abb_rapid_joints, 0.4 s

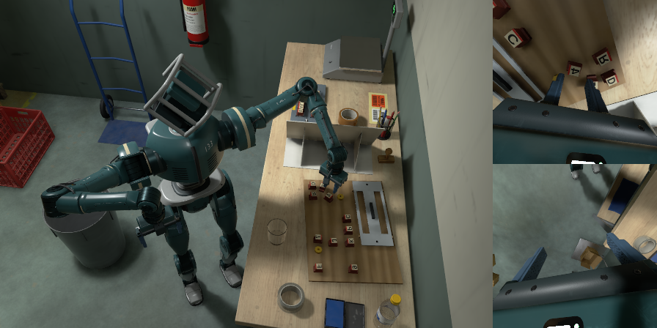R joints 132 53 -104 116 -59 97 -118, 360 -210 346, 0 0 -100, 0 100 0, 110. L joints 40 105 -64 109 95 -65 116, 289 526 96, 0 0 -100, -94 -35 0, 39. Torso joints 500. Base. Camera 1147 -241 1560, -59 26 -76, 43 90 -3
T_ROB_R: MoveAbsJ [132.0,52.6,-104.3,115.7,-59.1,97.0,-118.1], vmax, fine, tool0;
T_ROB_R: g_MoveTo 110.0;
T_ROB_L: MoveAbsJ [40.0,105.3,-63.7,108.7,94.7,-64.8,115.9], vmax, fine, tool0;
T_ROB_L: g_MoveTo 38.8;
Set_torso [499.5];
Set_base [0.0,0.0,0.0];

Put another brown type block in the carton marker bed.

T_ROB_R: MoveAbsJ [132.0,52.5,-104.3,115.7,-59.1,97.0,-118.1], vmax, fine, tool0;
T_ROB_L: MoveAbsJ [38.8,103.5,-65.1,107.6,93.3,-62.6,116.4], vmax, fine, tool0;
Set_base [-0.2,0.1,0.0];
